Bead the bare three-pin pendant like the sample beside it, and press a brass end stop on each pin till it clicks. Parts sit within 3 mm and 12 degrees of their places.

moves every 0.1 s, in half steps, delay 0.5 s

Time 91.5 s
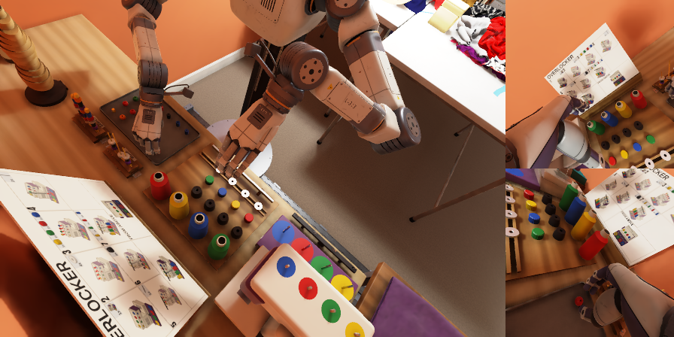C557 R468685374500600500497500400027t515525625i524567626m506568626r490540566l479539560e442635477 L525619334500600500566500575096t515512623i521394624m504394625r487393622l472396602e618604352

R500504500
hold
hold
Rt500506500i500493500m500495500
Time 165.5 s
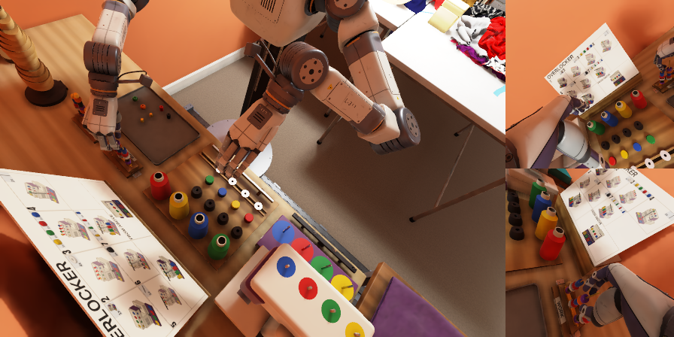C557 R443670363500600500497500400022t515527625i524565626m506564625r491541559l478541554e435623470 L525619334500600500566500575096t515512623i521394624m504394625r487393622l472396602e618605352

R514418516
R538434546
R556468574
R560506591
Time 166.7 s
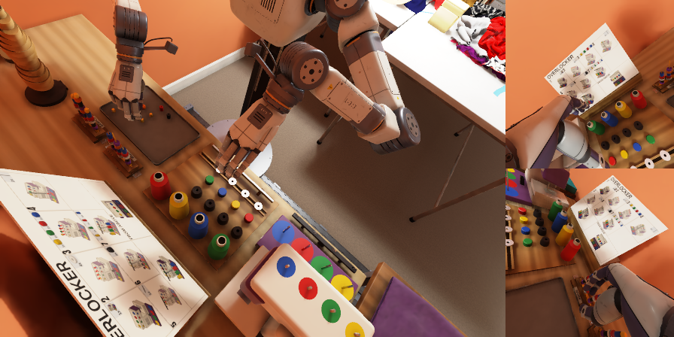C557 R457658385500600499497499400023t515528625i524566626m506566625r491540566l479539559e430623487 L525619334500600500566500575096t515512623i521394624m504394625r487393622l472396602e618605352

R516580532
R506562513
R502534500
R500516498
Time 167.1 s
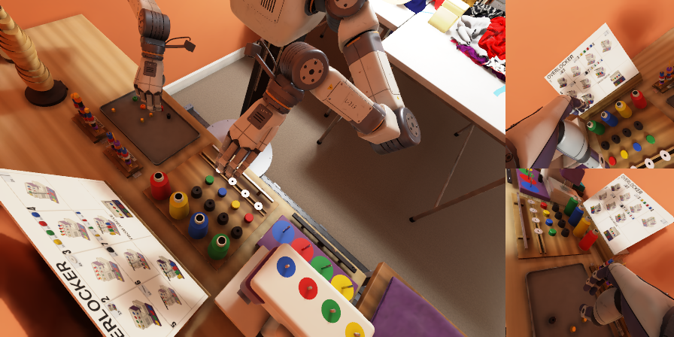C557 R466669405500600499497499400023t515528625i524566626m506566625r491540566l479539559e432627505 L525619334500600500566500575096t515512623i521394624m504394625r487393622l472396602e618605352

hold
hold
hold
R498514500t500501500i500499500m500499500
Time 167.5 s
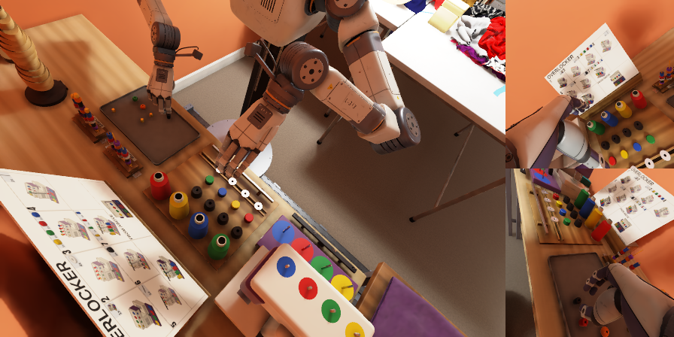C557 R470682413500600500497500400023t515528625i524566626m506566625r491540566l479539559e436631513 L525619334500600500566500575096t515512623i521394624m504394625r487393622l472396602e618605352

R500530500
R500536500
R502532500
R500524500
R500516500
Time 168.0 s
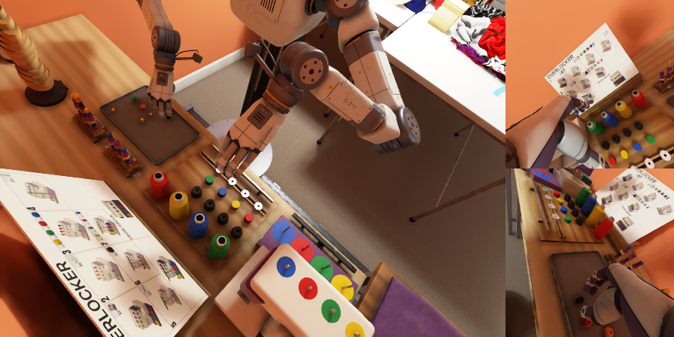C557 R470685413500600500497500400023t515528625i524566626m506566625r491540566l479539559e436632513 L525619334500600500566500575096t515512623i521394624m504394625r487393622l472396602e618605352

R498508500
hold
hold
Rt500505500i500494500m500495500
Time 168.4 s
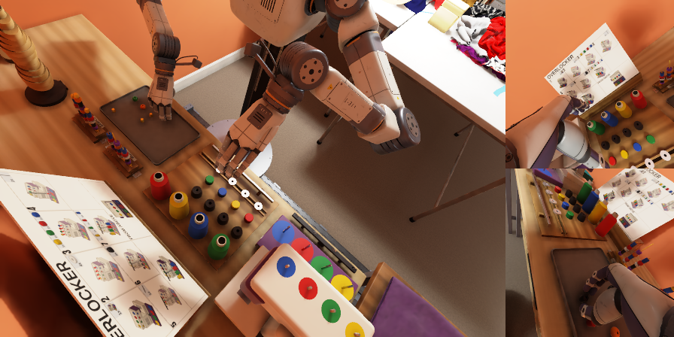C557 R470691413500600500497500400021t515529625i524565626m506565625r491540566l479539559e438633514 L525619334500600500566500575096t515512623i521394624m504394625r487393622l472396602e618605352

hold
Rt500506500i500494500m500495500
Rt500506500i500494500m500495500
Rt500506500i500494500m500495500
Rt500502499i500498499m500495500
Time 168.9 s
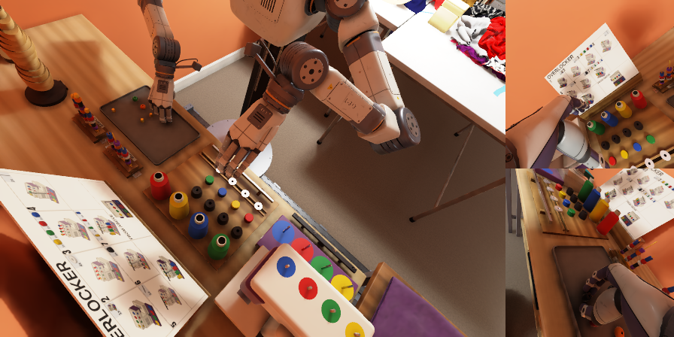C557 R470693413500600500497500400021t515529625i524565626m506565625r491540566l479539559e439634514 L525619334500600500566500575096t515512623i521394624m504394625r487393622l472396602e618605352

Rm500495500
R500502500t501505499i499496499m500499500
Rt501510498i499493499m500499499r499500499l500500499
Ri499494499r499500497l500500498
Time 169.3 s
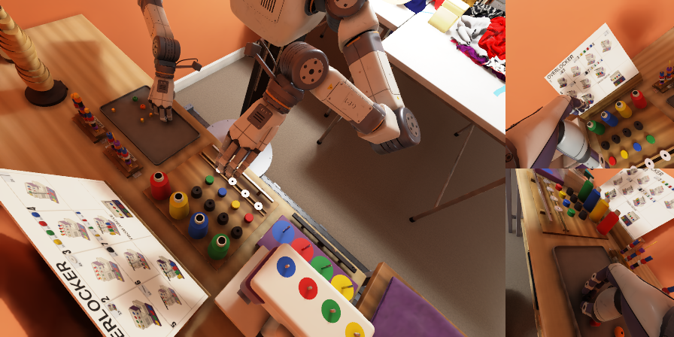C557 R470693413500600500497500400010t515534625i524558626m506559625r491540566l479539559e439634514 L525619334500600500566500575096t515512623i521394624m504394625r487393622l472396602e618605352

Rm500498498r500500497l500500497
Rm500497498r500500497
R500500500t502509497i499494498r500500497l500500498
R500490500t502510497m500496498r500500497l500501498
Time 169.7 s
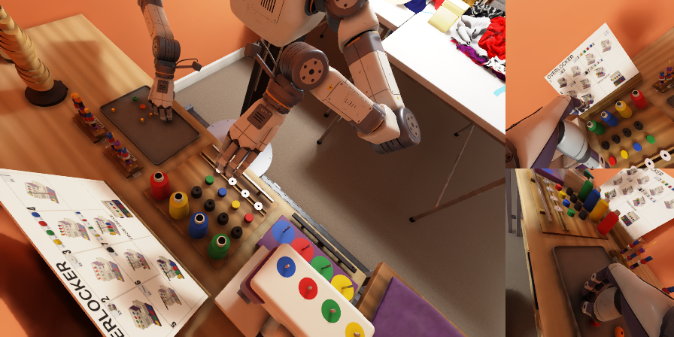C557 R470693413500600500497500400007t515534625i524556626m506555626r491540566l479539559e439634514 L525620334500600500566500575096t515512623i521394624m504394625r487393622l472396602e618605352

R500474500l501501498
R498446498i498494498r500501498l501501498e481480493
R497426494t502507498i498495498m499497499l500501499e474474486
R486418472r500502499
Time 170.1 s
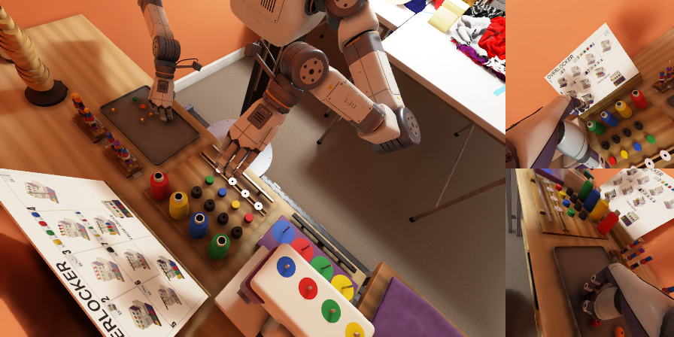C557 R470693413500600500497500400005t514536625i524555626m506556625r490540562l479539556e439634514 L525619334500600500566500575096t515512623i521394624m504394625r487393622l472396602e618605352

R475422446
R466430425r500501501l500499501
R461438416
R460444412
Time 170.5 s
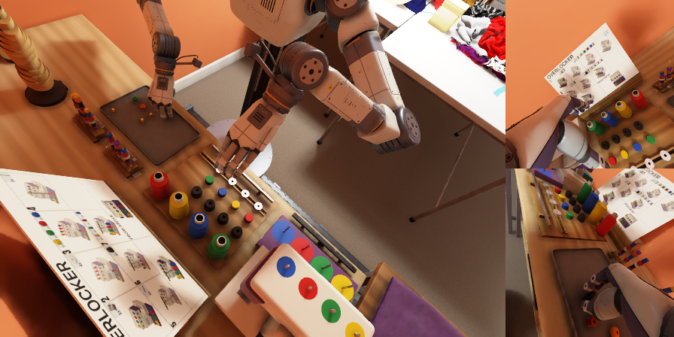C557 R470690413500600500497500400004t514536625i525555626m507556625r490540560l479540554e437632514 L525619334500600500566500575096t515512623i521394624m504394625r487393622l472396602e618605352

R458444411
R458444411t503508498
R458446411
R456450411t503509498i498494498r500500499
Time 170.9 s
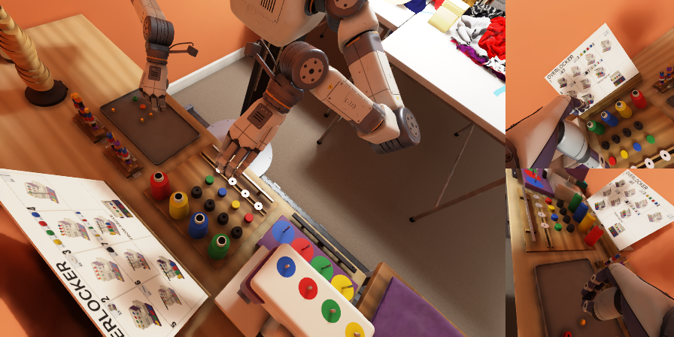C557 R466673404500600500497500400005t514536625i524555626m506555625r490542559l478541553e432628505 L525619334500600500566500575096t515512623i521394624m504394625r487393622l472396602e618605352

R451456413l501501499
R448474420e503468434
R449492432t502510497r500500499
R460508454l500500499
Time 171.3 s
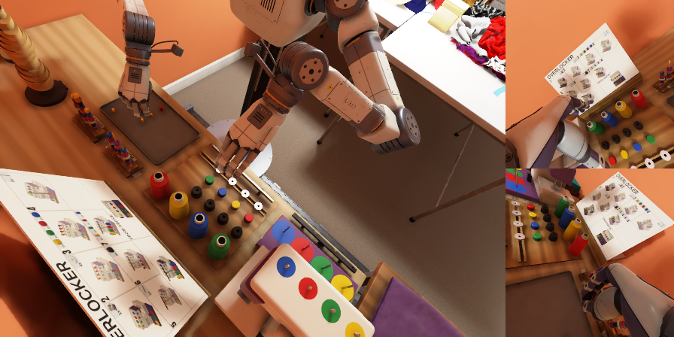C557 R458661387501600500497500400005t514536625i524555626m506555625r490542560l478540554e430624489 L525619334500600500566500575096t515512623i521394624m504394625r487393622l472396602e618605352

R475516474m500497498r499500499
R491514491
hold
hold
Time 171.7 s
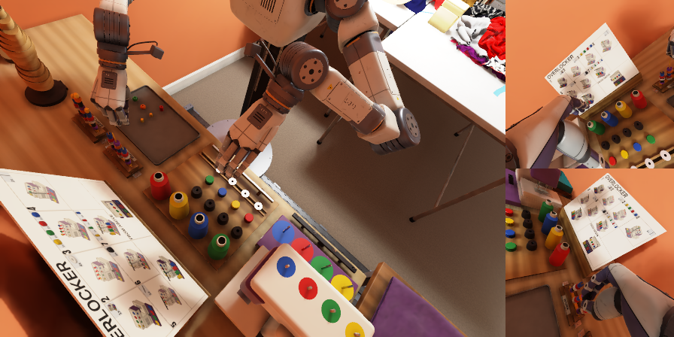C557 R450653372501600500497500400005t515536625i524556626m506555625r490542559l479541554e431618474 L525619334500600500566500575096t515512623i521394624m504394625r487393622l472396602e618605352

hold
R500502500
R500506502
R502508502
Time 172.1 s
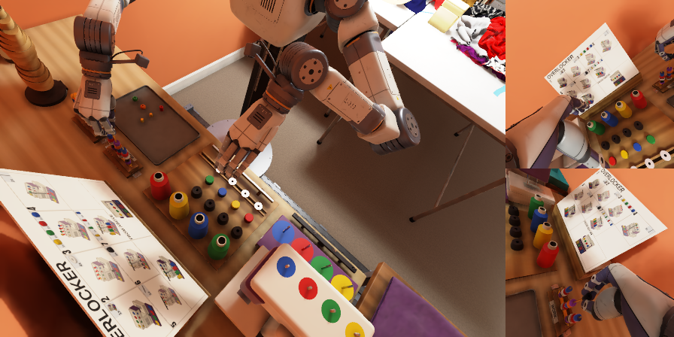C557 R443655363501600500497500400004t515536625i524556626m506555625r490542558l479541553e432617469 L525620334500600500566500575096t515512623i521394624m504394625r487393622l472396602e618605352

R502508502
R500506500
R500506500
R500506500
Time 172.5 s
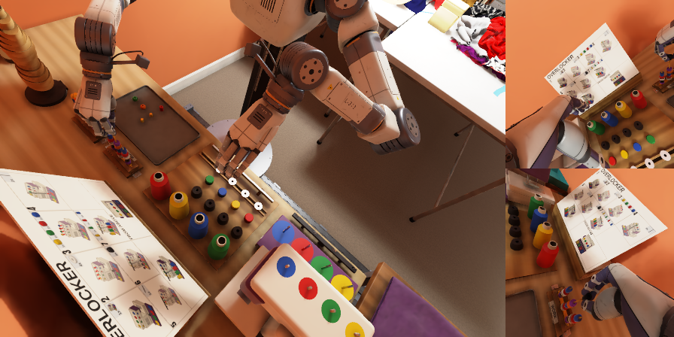C557 R443655363500600500497500400004t515536625i524556626m506555625r490542558l478541552e432617469 L525619334500600500566500575096t515512623i521394624m504394625r487393622l472396602e618605352

R500508500
R498508500
R498508500
R500506500
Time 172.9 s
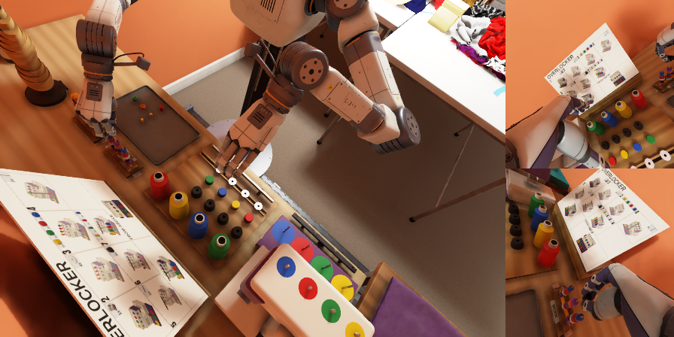C557 R443657364500600500497500400004t515536625i524556626m506555625r490542558l478541552e432618469 L525619334500600500566500575096t515512623i521394624m504394625r487393622l472396602e618605352

hold
hold
hold
hold
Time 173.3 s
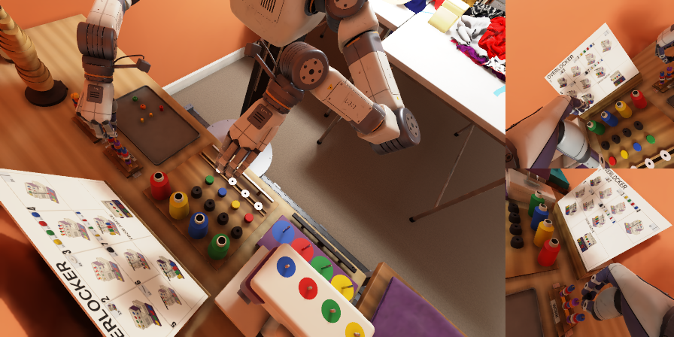C557 R443658364500600500497500400004t515536625i524556626m506556625r490542558l478541552e432618469 L525619334500600500566500575096t515512623i521394624m504394625r487393622l472396602e618605352

R500516500
R500530500
R500542502
R500538500
R500524500
R500510500
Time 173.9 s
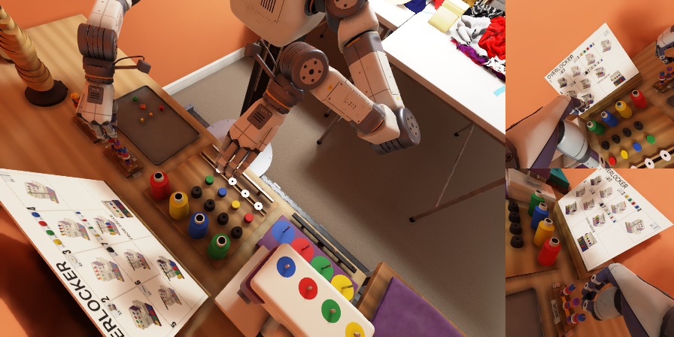C557 R443659364500600500497500400004t515536625i524556626m506556625r490542558l478541552e433619469 L525619334500600500566500575096t515512623i521394624m504394625r487393622l472396602e618605352

hold
hold
hold
hold
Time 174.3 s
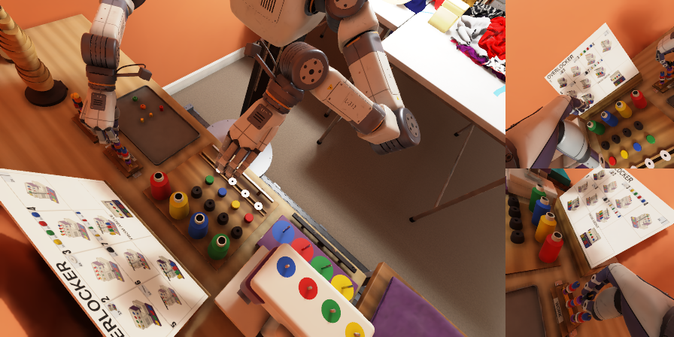C557 R443666364500600500497500400004t515536625i524556626m506556625r490542558l478541552e434621470 L525619334500600500566500575096t515512623i521394624m504394625r487393622l472396602e618605352

Rt501506498i499494498m500498499
Rt500502500i500498500m500499500
R500498500t500499500i500501500m500501500
Rt500497500i500503500m500503500
Rt500495500i500505500m500505500
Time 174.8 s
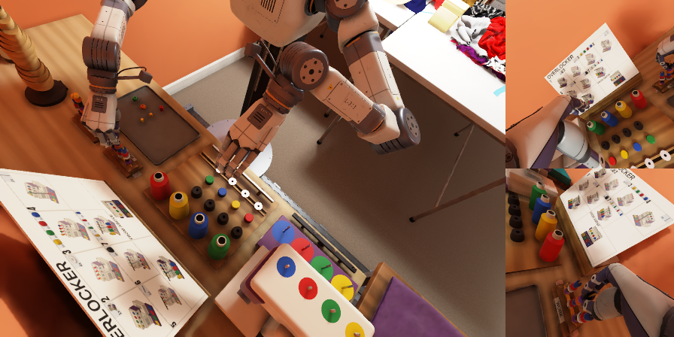C557 R443667364500600500497500400004t515536625i524556626m506556625r490542558l478541552e434622470 L525619334500600500566500575096t515512623i521394624m504394625r487393622l472396602e618605352

Rt501490499i501513499m500513500r500500502l500499502
Rt501492499i499510499m500510500l501498503
Rt501496499i499505499m500505500r500499506l501499505
Rt500499500
